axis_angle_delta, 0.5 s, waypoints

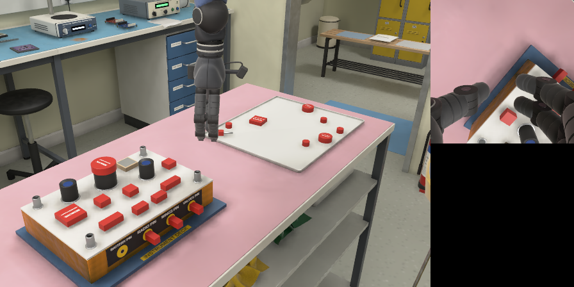R 684 -118 174, -1 5 -100, -53 84 5, 30, tips 0 -27 176, 15 26 178, -15 26 178. Base. Camera 108 608 616, 54 -70 -46, -79 -61 0

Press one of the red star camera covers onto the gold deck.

position: -5.4 -19.1 -2.4; rotation: -0.07 0.01 -1.00 24.6; gripper: 3.0; thumb: 0.0 0.0 0.0; index: 0.0 0.0 0.0; middle: 0.0 0.0 0.0
base: 0.0 0.0 0.0
